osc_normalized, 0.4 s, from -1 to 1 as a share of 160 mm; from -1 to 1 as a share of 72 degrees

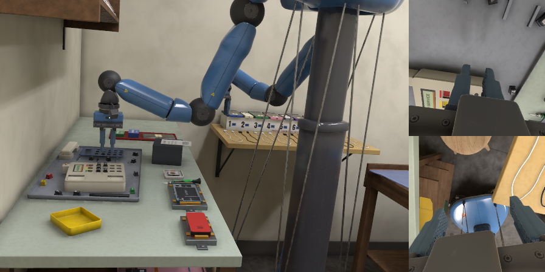R 567 -65 136, 0 0 -100, 0 -100 0, 94. L 278 602 79, 0 0 -100, -39 -92 0, 21. Base. Camera -1040 1138 441, 80 -57 -21, -56 -82 8

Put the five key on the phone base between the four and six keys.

[0.000, 0.000, 0.000, 0.000, 0.000, 0.000, -1.00, 0.352, -0.155, -0.010, -0.001, -0.001, -0.570, 0.48, 0.000, 0.000, 0.000]
